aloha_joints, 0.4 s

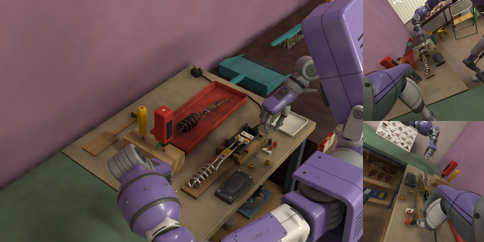R joints 115 76 -90 125 108 -48 -30, 408 -165 921, 0 11 -99, 32 94 10, 9, tips 15 30 124, 15 63 125, 6 44 75, -10 41 66. L joints 112 82 -73 102 122 -78 -58, 435 324 984, 1 0 -100, -23 97 0, 66, tips 15 8 124, 16 -102 125, 6 -43 74, -10 -40 66. Torso joints 374. Base. Camera -154 909 1926, 51 -57 -64, -74 -68 2
[1.960, 1.435, -1.278, 1.781, 2.126, -1.361, -1.018, 0.69, 0.015, 0.008, 0.124, 0.016, -0.102, 0.125, 0.006, -0.043, 0.074, -0.010, -0.040, 0.066, 2.003, 1.324, -1.573, 2.183, 1.879, -0.837, -0.527, 0.09, 0.015, 0.030, 0.124, 0.015, 0.063, 0.125, 0.006, 0.044, 0.075, -0.010, 0.041, 0.066, 0.374, 0.000, 0.000, 0.000]

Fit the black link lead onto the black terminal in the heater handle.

[1.961, 1.433, -1.278, 1.780, 2.123, -1.363, -1.016, 0.68, 0.015, 0.008, 0.124, 0.016, -0.102, 0.125, 0.006, -0.044, 0.074, -0.010, -0.040, 0.066, 1.980, 1.327, -1.582, 2.180, 1.874, -0.819, -0.545, 0.10, 0.015, 0.029, 0.125, 0.015, 0.064, 0.126, 0.006, 0.044, 0.075, -0.010, 0.041, 0.067, 0.374, 0.000, 0.000, 0.000]
